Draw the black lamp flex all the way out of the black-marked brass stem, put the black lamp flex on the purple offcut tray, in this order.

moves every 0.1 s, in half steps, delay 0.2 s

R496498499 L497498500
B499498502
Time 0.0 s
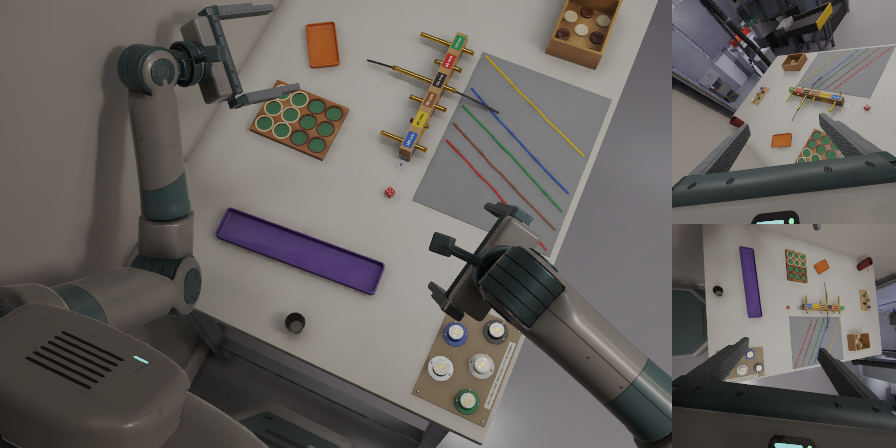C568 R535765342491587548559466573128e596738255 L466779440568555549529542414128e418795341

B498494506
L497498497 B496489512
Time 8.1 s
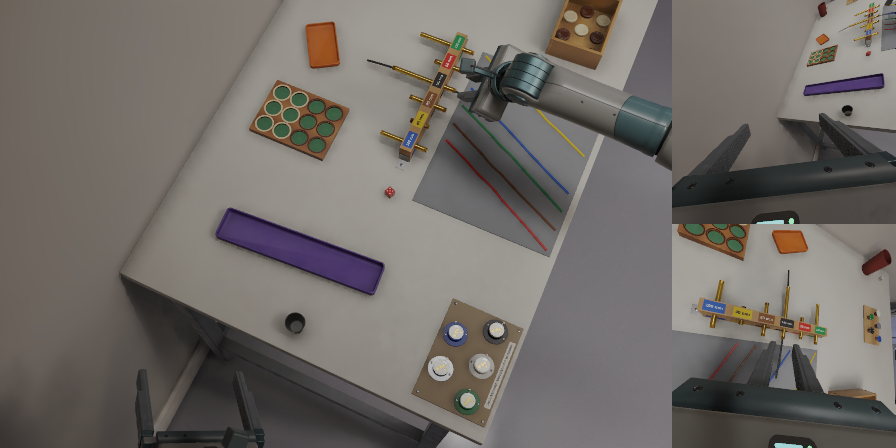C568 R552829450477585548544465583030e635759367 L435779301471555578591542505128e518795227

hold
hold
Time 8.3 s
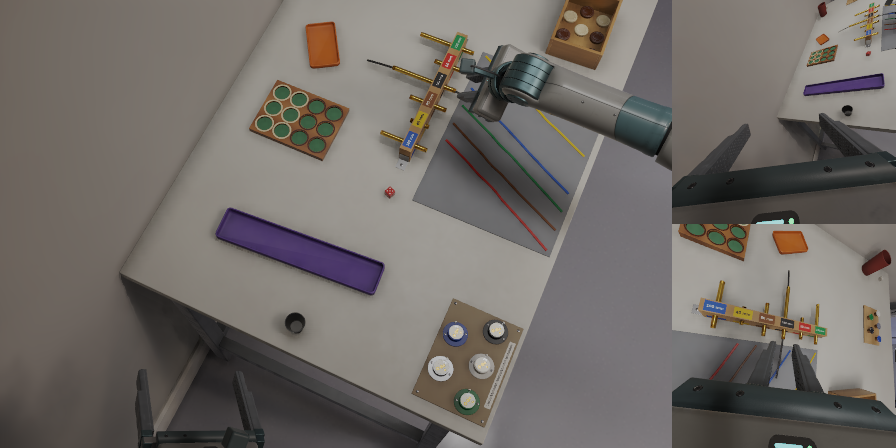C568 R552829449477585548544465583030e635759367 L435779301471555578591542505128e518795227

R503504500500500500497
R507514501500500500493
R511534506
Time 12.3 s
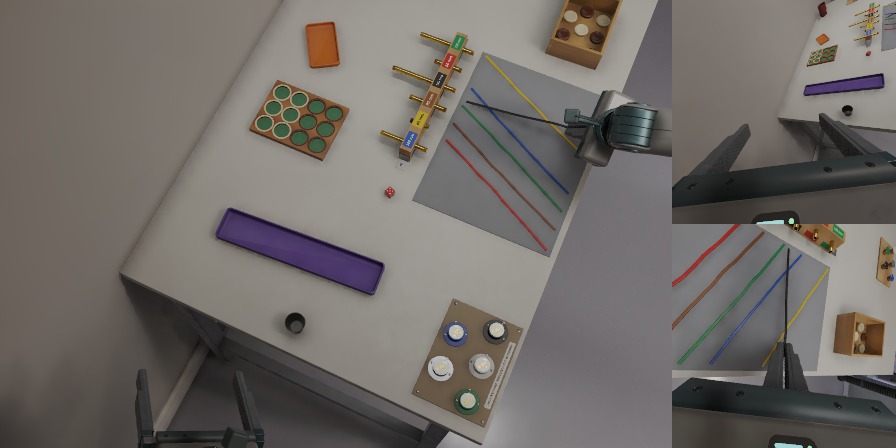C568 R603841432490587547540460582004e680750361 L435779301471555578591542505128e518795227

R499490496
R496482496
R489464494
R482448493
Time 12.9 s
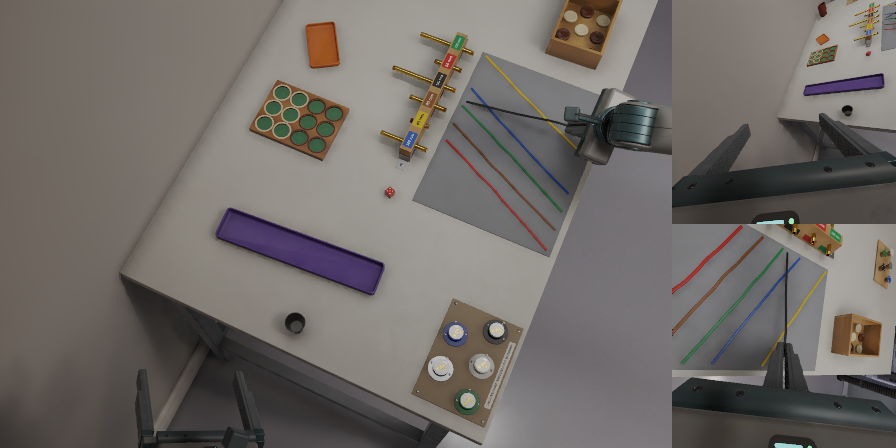C568 R602837431490587548540460582004e680749362 L435779301471555578591542505128e518795227

R460390489500498500500
R456378488
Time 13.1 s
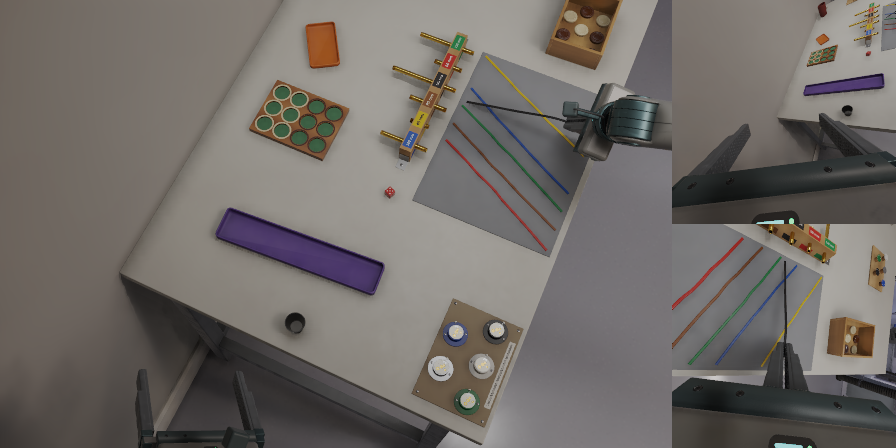C568 R599830431490587548540460582004e680747363 L435779301471555578591542505128e518795227

R450372488499498501500
R445370485
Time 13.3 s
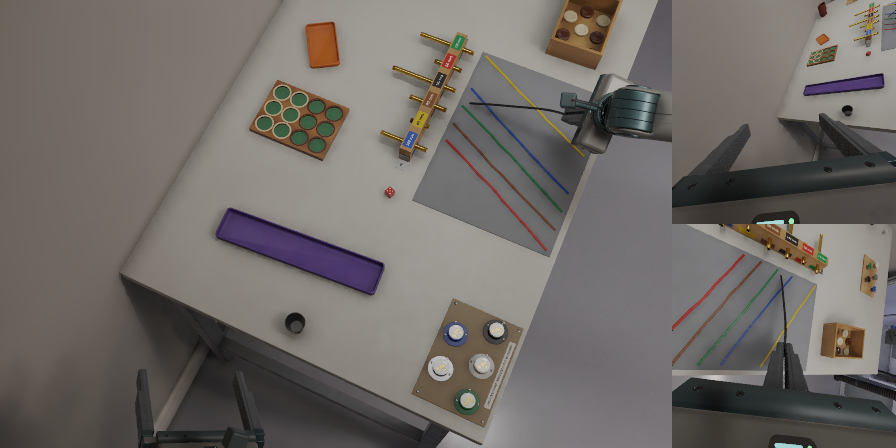C568 R596821430490587548540460582004e680744364 L435779301471555578591542505128e518795227

R436376480
R426384473
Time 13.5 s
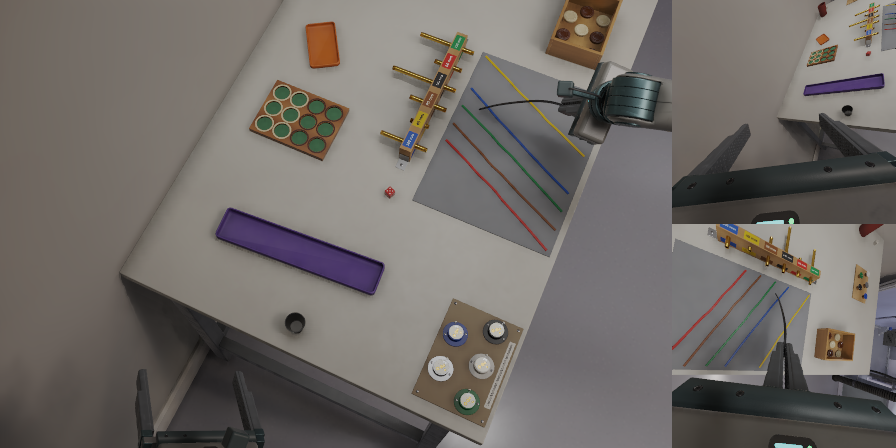C568 R592810429489587547540460583004e678741366 L435779301471555578591542505128e518795227

R410398466499498501500
R400412459
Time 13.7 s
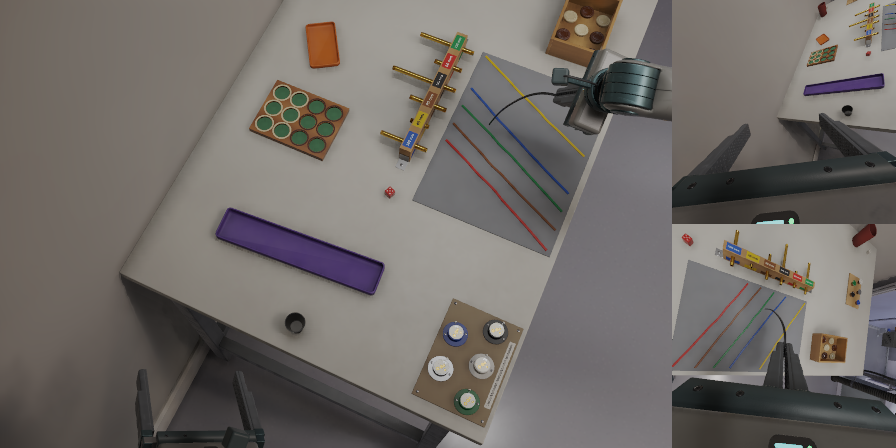C568 R586801427489588547540461583004e674741368 L435779301471555578591542505128e518795227

R388430452
R381448448500498503500
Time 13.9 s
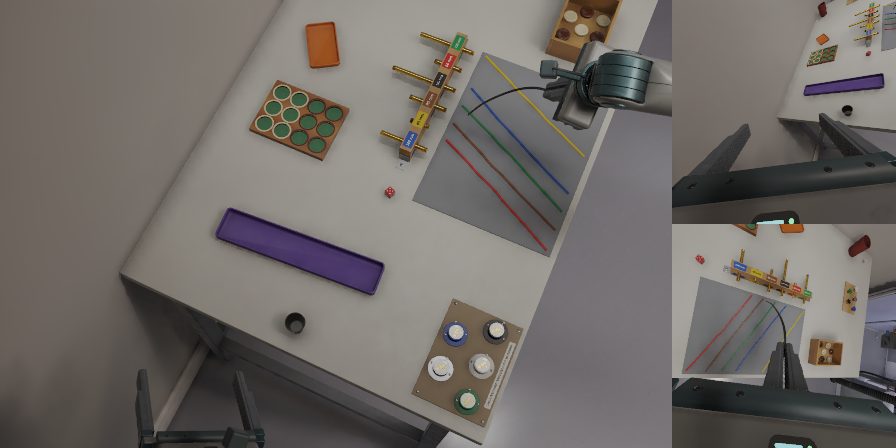C568 R580795425488588547539461583004e671741369 L435779301471555578591542505128e518795227

R375468442
R373482441
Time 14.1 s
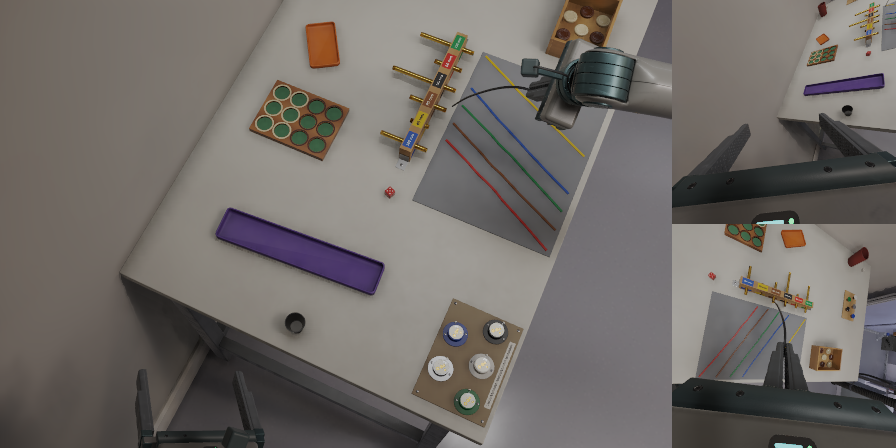C568 R571790422488588546539462584004e664743371 L435779301471555578591542505128e518795227

R372490439
R373496438500498503500
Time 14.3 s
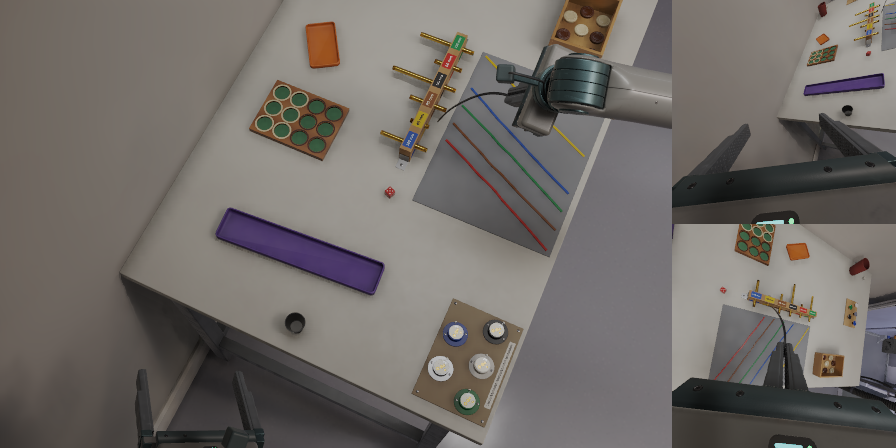C568 R558787416487588546539462584004e649747372 L435779301471555578591542505128e518795227

R372496437e376508499
R372498437e378492499
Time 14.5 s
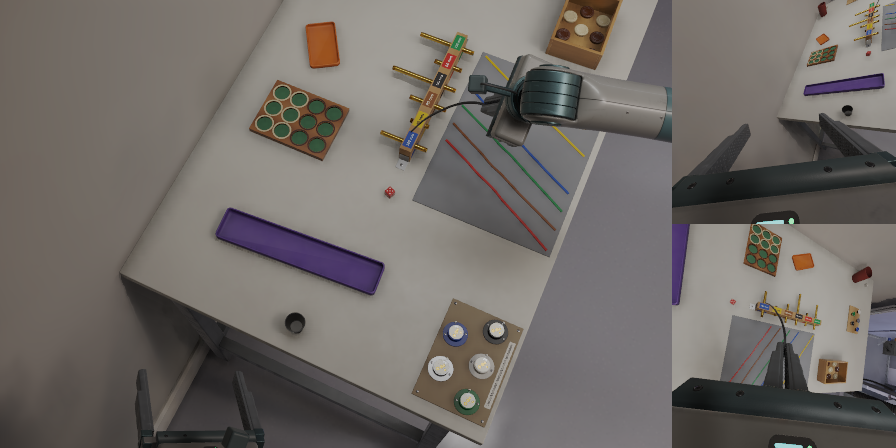C568 R548787411487588546539462584004e639749372 L435779301471555578591542505128e518795227

R372496439500498503500e380478500
R372496439e380474494
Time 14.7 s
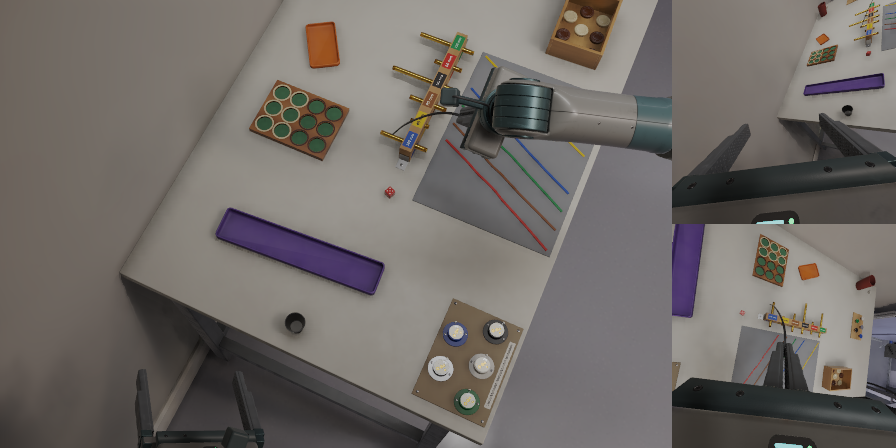C568 R537787407486588546539462584004e629749372 L435779301471555578591542505128e518795227

R372496439499496501500e378478487
R372498437499496501500e378470485
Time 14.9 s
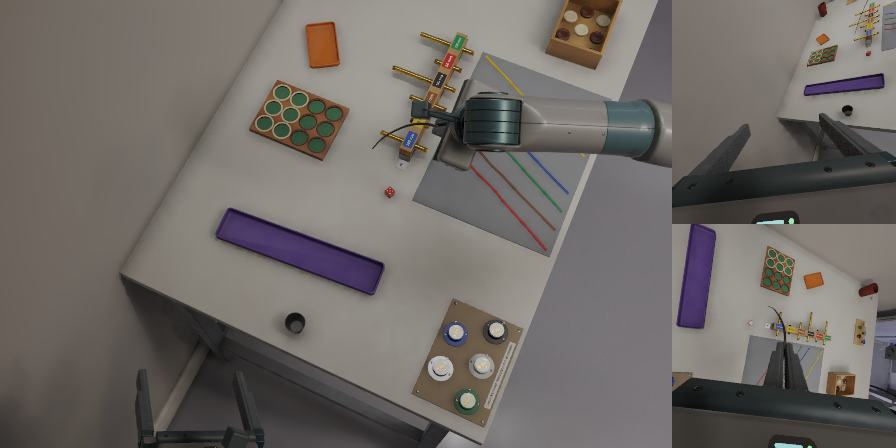C568 R527787402485588546539463584004e619747372 L435779300471555578591542505128e518795227

R373500438e378474476
R373500438500498503500
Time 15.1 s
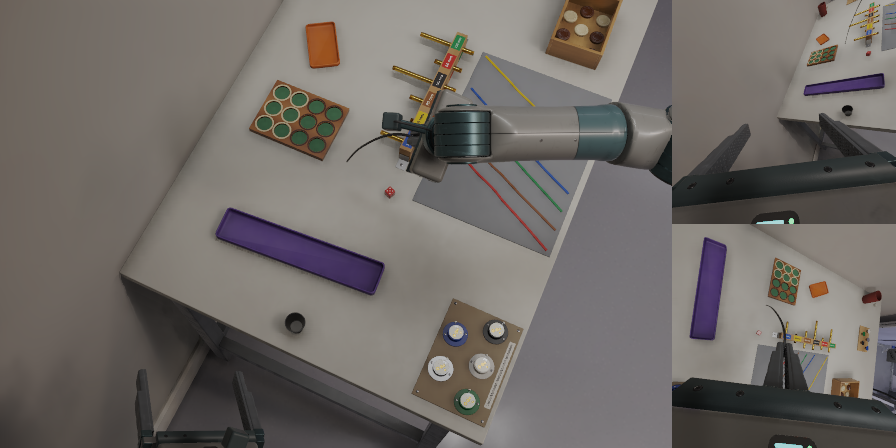C568 R519787398485588545538463585004e615746372 L435779300471555578591542505128e518795227

R373506441499498504500
R373514441
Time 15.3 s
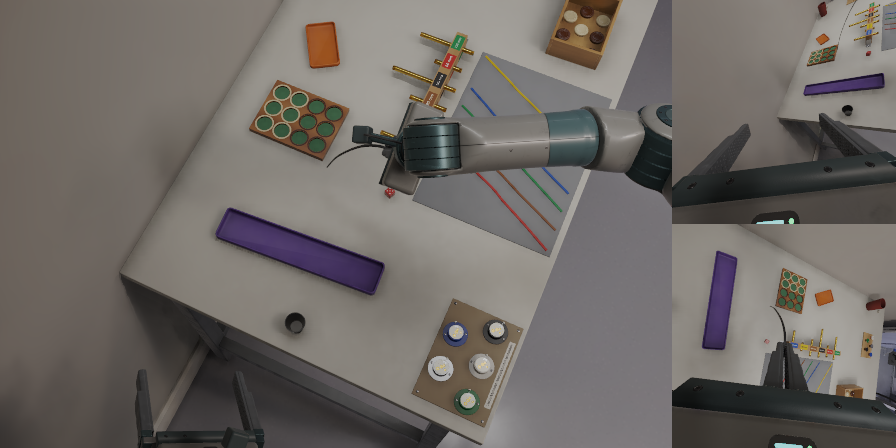C568 R506787392484588545538463585004e600743369 L435779300471555578591542505128e518795227

R375522442
R378530442500498503500
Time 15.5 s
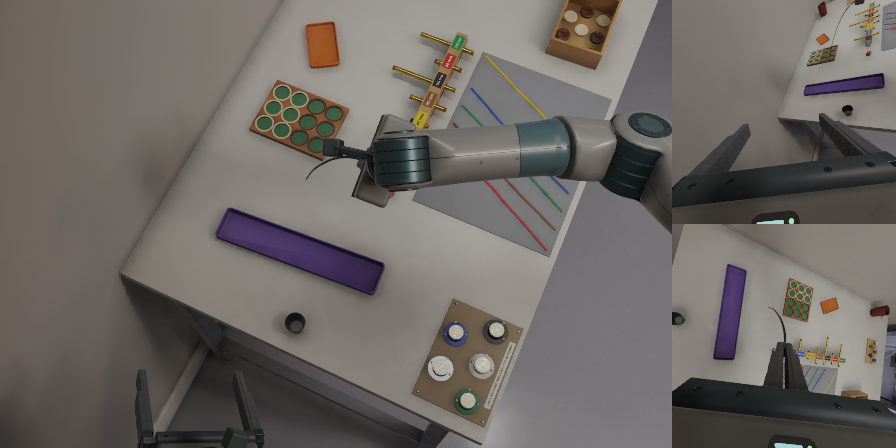C568 R495788388484588544538464586004e590743365 L435779300471555578591542505128e518795227

R386534448
R398536453500498503500
